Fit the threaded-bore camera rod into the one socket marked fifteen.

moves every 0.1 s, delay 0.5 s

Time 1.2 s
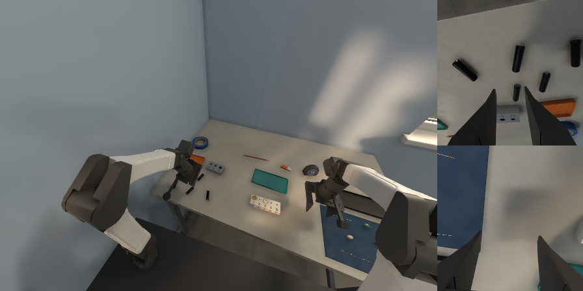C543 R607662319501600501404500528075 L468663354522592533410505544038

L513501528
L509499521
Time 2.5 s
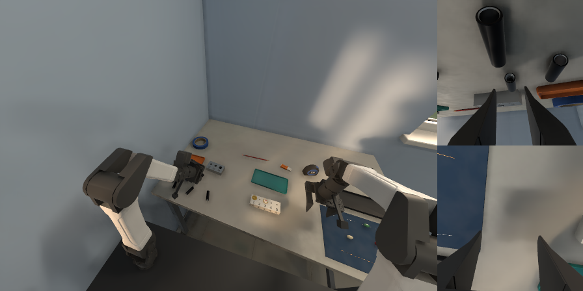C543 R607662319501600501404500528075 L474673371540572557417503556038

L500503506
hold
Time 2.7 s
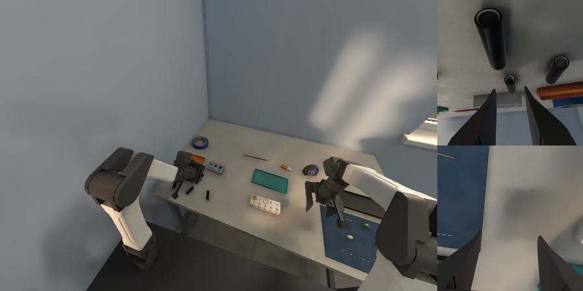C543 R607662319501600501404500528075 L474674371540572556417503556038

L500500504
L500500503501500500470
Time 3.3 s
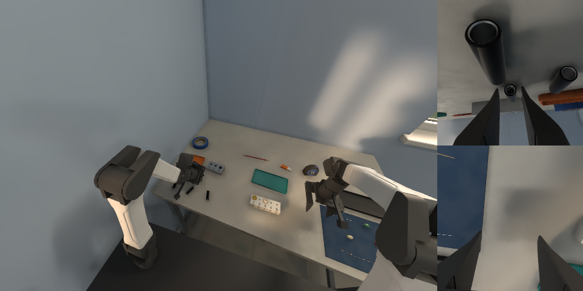C543 R607662319501600501404500528075 L475678372540571558417501556030

hold
hold
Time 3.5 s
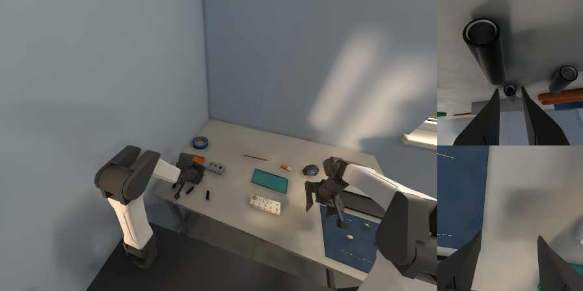C543 R607662319501600501404500528075 L475678372540571558417501556021

hold
L500493502499497500500
L500486502496494498500
L500478502491489497500
L499476499485485495500
L499478495480482494500
L498482490476480493500
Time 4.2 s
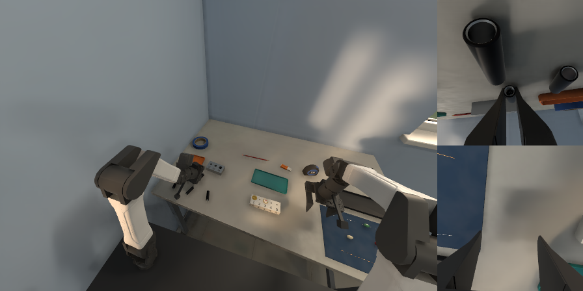C543 R607662319501600501404500528075 L475678373540571558417501556013

L498485487474478493500
L498486486473478493500
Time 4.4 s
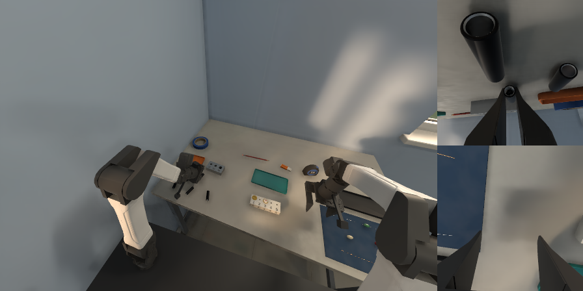C543 R607662319501600501404500528075 L475677373540571559417501555013

L499488486473477493500
L499490487472477492500
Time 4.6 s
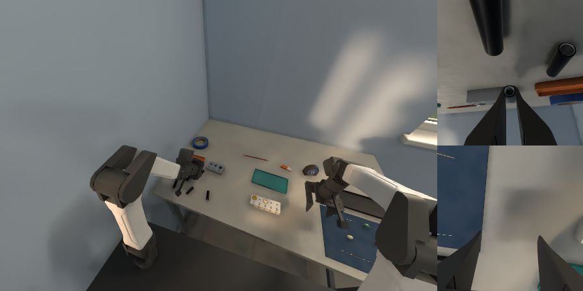C543 R607662319501600501404500528075 L476671376539570559414504551013

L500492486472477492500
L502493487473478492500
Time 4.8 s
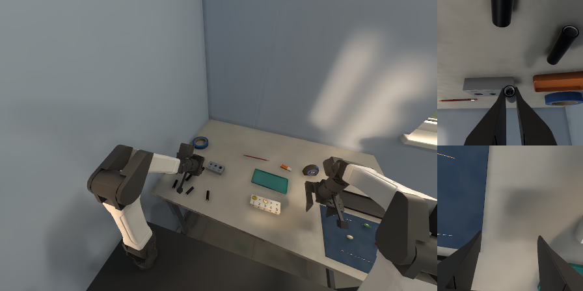C543 R607662319501600501404500528075 L477667377537573557411511544013

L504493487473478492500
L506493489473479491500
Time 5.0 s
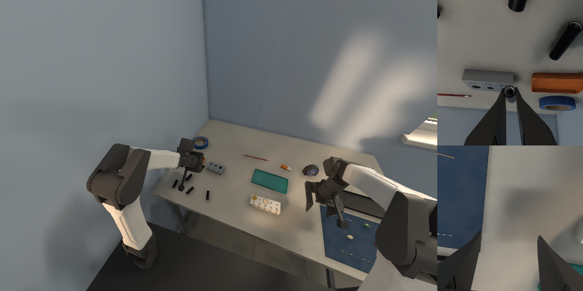C543 R607662319501600501404500528075 L477664377535577553408519534013

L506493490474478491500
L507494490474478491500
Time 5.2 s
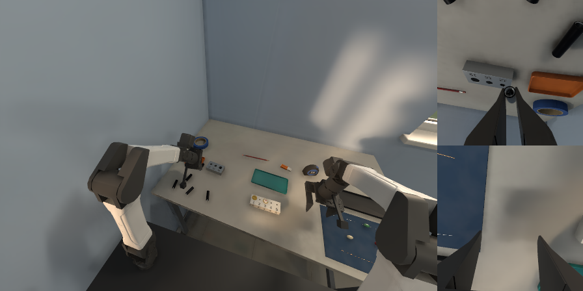C543 R607662319501600501404500528075 L477661378533580549406525523013

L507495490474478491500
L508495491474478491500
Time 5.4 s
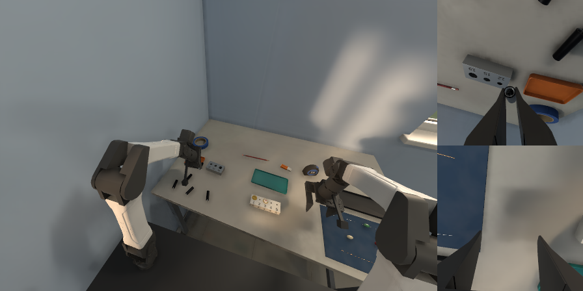C543 R607662319501600501404500528075 L477659378532584544405530510013

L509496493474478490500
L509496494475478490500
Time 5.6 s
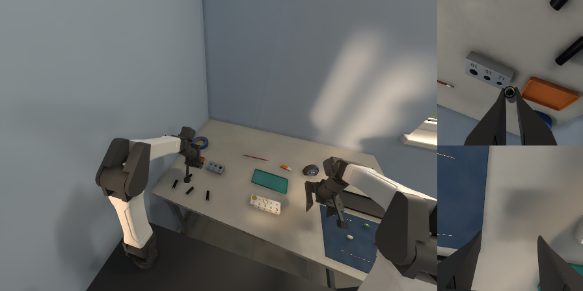C543 R607662319501600501404500528075 L478658378531587538406534498013

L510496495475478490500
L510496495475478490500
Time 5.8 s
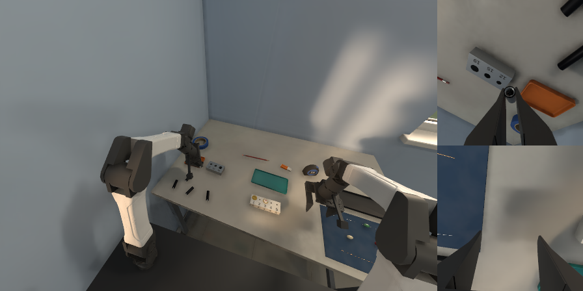C543 R607662319501600501404500528075 L479656379531589533408537486013

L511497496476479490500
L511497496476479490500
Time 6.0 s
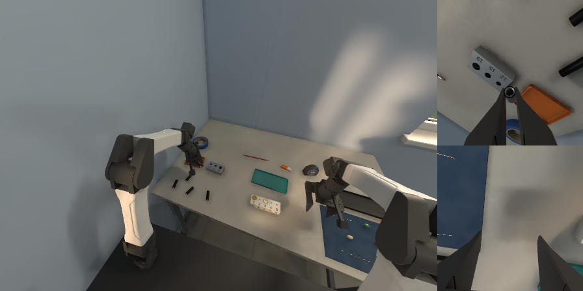C543 R607662319501600501404500528075 L479656379532591527412539474013

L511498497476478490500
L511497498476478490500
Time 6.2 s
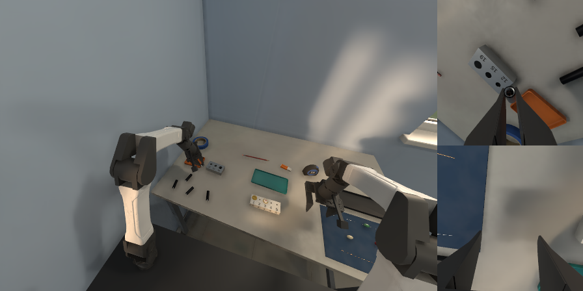C543 R607662319501600501404500528075 L480655379534592521417539461013

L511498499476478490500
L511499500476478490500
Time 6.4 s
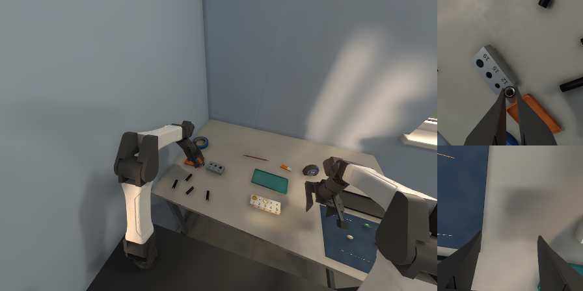C543 R607662319501600501404500528075 L481655380536592515423538450013

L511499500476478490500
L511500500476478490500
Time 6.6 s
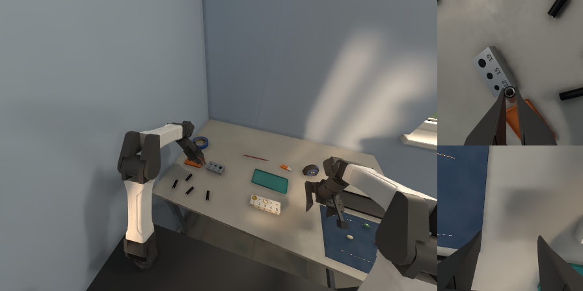C543 R607662319501600501404500528075 L483655380538592510429536439013

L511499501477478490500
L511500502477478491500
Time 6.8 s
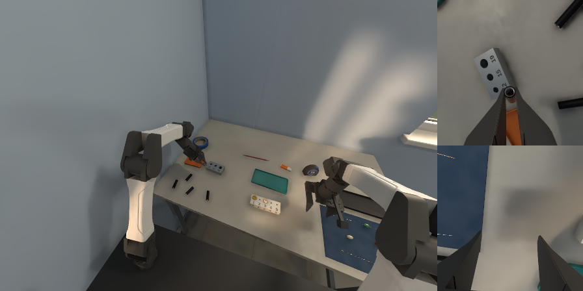C543 R607662319501600501404500528075 L484655380541591505437533430013

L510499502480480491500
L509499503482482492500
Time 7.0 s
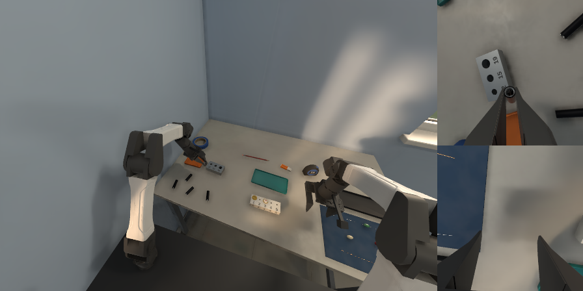C543 R607662319501600501404500528075 L485655381545589500445528421013

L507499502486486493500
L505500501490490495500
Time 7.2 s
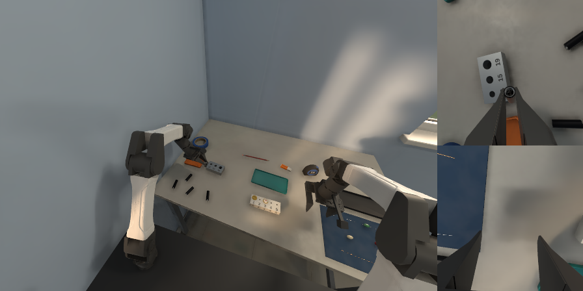C543 R607662319501600501404500528075 L486656381549587496454521414013

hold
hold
